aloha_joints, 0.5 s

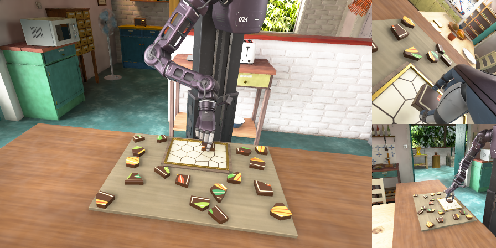R joints -15 38 -21 114 -6 -65 66, 352 -255 66, 1 0 -100, 90 -43 1, 23, tips 12 15 104, 12 63 105, 5 38 53, -8 35 47, -18 35 43. Torso joints 896. Base. Camera 926 -572 497, -81 33 -48, 35 93 4
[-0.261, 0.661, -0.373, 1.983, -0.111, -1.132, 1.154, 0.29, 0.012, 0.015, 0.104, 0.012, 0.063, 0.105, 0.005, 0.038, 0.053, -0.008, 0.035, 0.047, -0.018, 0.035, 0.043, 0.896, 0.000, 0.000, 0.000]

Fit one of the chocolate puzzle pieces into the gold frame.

[-0.302, 0.475, -0.472, 2.016, -0.345, -1.260, 1.239, 0.11, 0.014, 0.027, 0.102, 0.014, 0.051, 0.103, 0.005, 0.038, 0.053, -0.008, 0.035, 0.047, -0.018, 0.035, 0.043, 0.896, 0.000, 0.000, 0.000]
